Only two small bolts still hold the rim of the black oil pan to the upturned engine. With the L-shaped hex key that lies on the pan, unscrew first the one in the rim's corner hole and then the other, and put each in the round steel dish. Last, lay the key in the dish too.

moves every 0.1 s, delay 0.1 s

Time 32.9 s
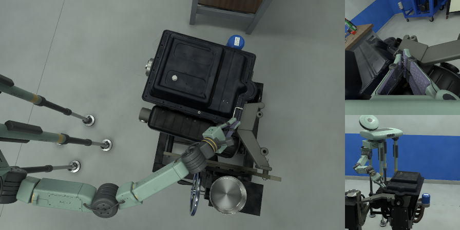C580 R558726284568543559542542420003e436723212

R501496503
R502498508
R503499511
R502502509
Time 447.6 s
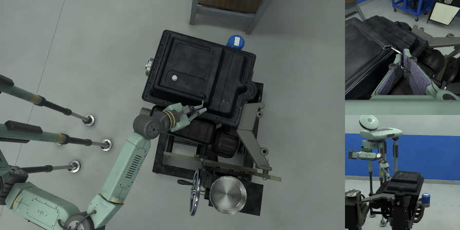C580 R523716294570558541550501413004e429690194

R502500498500470499500
R502500498500470499500
R503499499499470499500
R503499499499470499500
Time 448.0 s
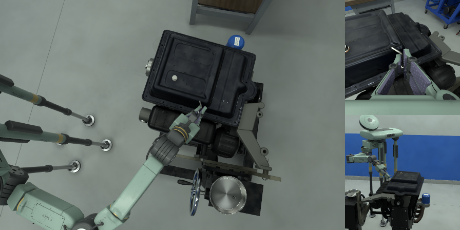C580 R524716294545558568583502444004e432703195

R503500499500472498500
R503500499501474498500
R502500500500479498500
R501499501500485498500
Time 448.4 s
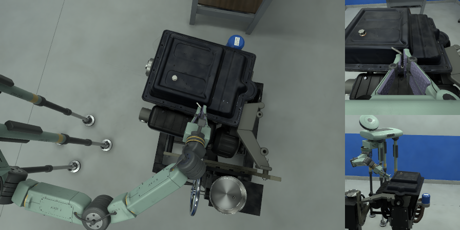C580 R525716293515557581598502481004e437705211

R501496501500492499500
R501492501500499499500
R500490501499508499500
R499495500499517499500
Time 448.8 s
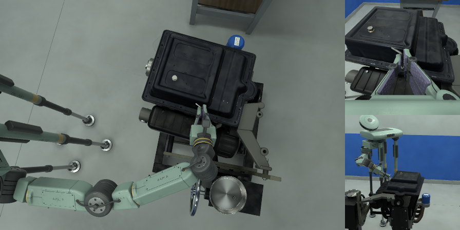C580 R525713293508557582599501489004e437703214

R498499499499525500500
R497500500500530500500
R496499502500533500500
R496500502500532500500
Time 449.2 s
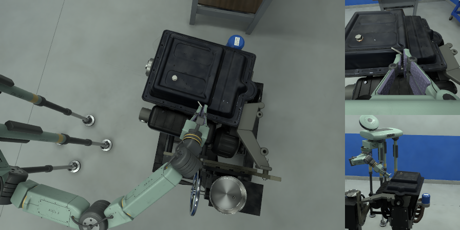C580 R525713294538558572588500453004e431700195

R497501502500532500500
R497501502500530501500e491459504
R498500502500530501500e499478514
R499500502500536501500e508496526
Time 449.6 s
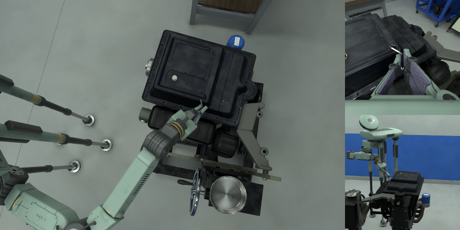C580 R523713294566558548559500419004e428685195

R500500503500545500500
R500499504500552499500
R501497505500555499500
R500498504500552500500
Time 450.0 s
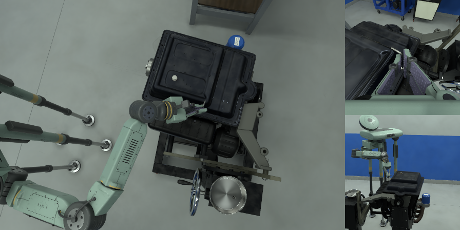C580 R524713296582558498497500400004e433681222

R499500503499544500500
R498501502499533500500
R498502501500520500500
R499502500500511500500
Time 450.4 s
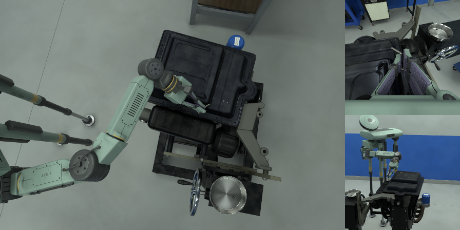C580 R524713297568557454444500417004e432685252

R499502500
R499501500500501501500
hold
hold
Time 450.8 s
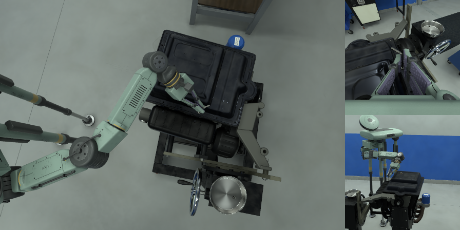C580 R523713297565558450439500421004e431686255

R500503501
R500505501
R500506500
R500505500
